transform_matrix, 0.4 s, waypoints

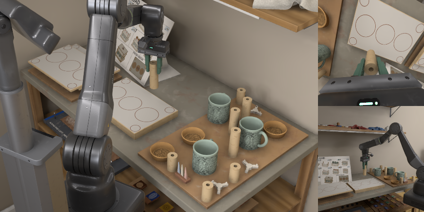R 631 98 167, 0 0 -100, -12 99 0, 33. Base. Camera -771 -671 1142, 72 38 -58, 47 -88 1
matrix: -0.993 -0.116 -0.003 0.631 -0.116 0.993 -0.005 0.098 0.004 -0.004 -1.000 0.167; gripper: 0.033
base: 0.000 0.000 0.000

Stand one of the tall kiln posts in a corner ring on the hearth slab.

matrix: -0.989 -0.148 -0.005 0.671 -0.148 0.989 -0.001 0.220 0.005 -0.001 -1.000 0.162; gripper: 0.000
